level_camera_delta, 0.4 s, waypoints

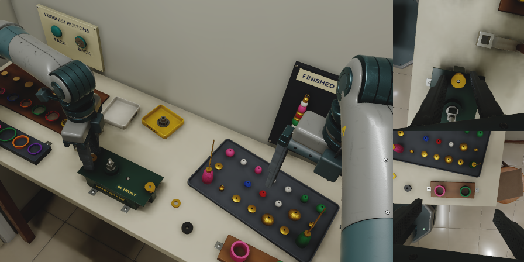R 230 529 312, 0 100 0, 83 0 -55, 128. L -215 763 552, 0 100 0, 14 0 99, 42. Camera 822, 5 76 65, 100 -7 0

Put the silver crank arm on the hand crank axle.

R500500500500500500500 L498465502500497500500
